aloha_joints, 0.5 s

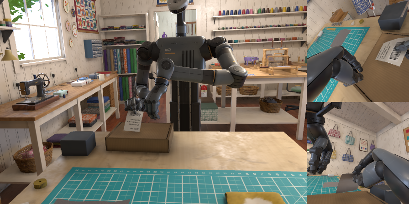R joints -28 21 -22 132 91 25 -57, 495 -168 146, 89 25 -37, 44 -42 79, 0, tips 17 39 123, 24 51 125, 6 44 69, -13 42 61. L joints 55 30 -61 106 38 -82 56, 552 -53 156, -10 5 -99, -92 37 11, 3, tips 16 -37 124, 24 -56 125, 6 -57 125, -13 -57 121. Torso joints 778. Base. Camera 1529 218 470, -93 -26 -24, -26 97 -4
[0.963, 0.521, -1.056, 1.842, 0.665, -1.428, 0.973, 0.03, 0.016, -0.037, 0.124, 0.024, -0.056, 0.125, 0.006, -0.057, 0.125, -0.013, -0.057, 0.121, -0.493, 0.364, -0.377, 2.302, 1.596, 0.434, -0.991, 0.00, 0.017, 0.039, 0.123, 0.024, 0.051, 0.125, 0.006, 0.044, 0.069, -0.013, 0.042, 0.061, 0.778, 0.000, 0.000, 0.000]

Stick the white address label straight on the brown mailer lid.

[0.984, 0.482, -1.056, 1.784, 0.678, -1.443, 0.992, 0.04, 0.016, -0.037, 0.124, 0.025, -0.056, 0.125, 0.006, -0.056, 0.124, -0.014, -0.057, 0.121, -0.494, 0.335, -0.471, 2.287, 1.507, 0.485, -0.983, 0.00, 0.017, 0.042, 0.122, 0.024, 0.048, 0.124, 0.006, 0.044, 0.068, -0.013, 0.042, 0.061, 0.778, 0.000, 0.000, 0.000]
